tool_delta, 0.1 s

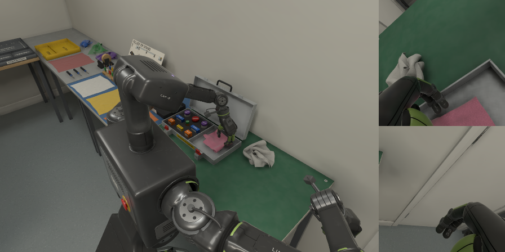R 454 785 435, 0 100 -1, 98 0 18, 40, tips 15 19 124, 23 75 125, 7 75 125, -10 40 66, -21 39 59. L 155 867 986, -18 96 21, -66 -27 70, 36, tips 15 -21 124, 23 -72 126, 6 -72 126, -10 -40 66, -22 -39 59. Base. Camera 937, -1 62 79, 100 2 0

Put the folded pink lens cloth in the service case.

R510499500500501498496t500503500i500497500m500497500r500500500l501500499 L500501498501500500501t500500500i500500500m500500500r500500500l500500500 B500500500
